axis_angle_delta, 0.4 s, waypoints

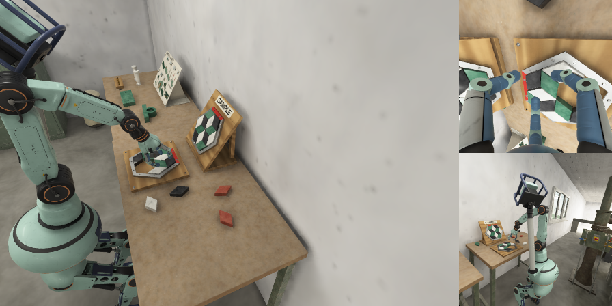R 378 52 107, 41 5 -91, -79 51 -33, 58, tips 0 -36 146, 32 18 147, -32 19 147. Base. Camera 280 -878 871, 33 70 -63, 91 -40 3

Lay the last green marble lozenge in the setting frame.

position: 0.0 0.0 0.0; rotation: 0.24 -0.59 0.77 0.5; gripper: 5.8; thumb: 0.0 0.0 0.0; index: 0.0 0.0 0.0; middle: 0.0 0.0 0.0
base: 0.0 6.1 -0.1
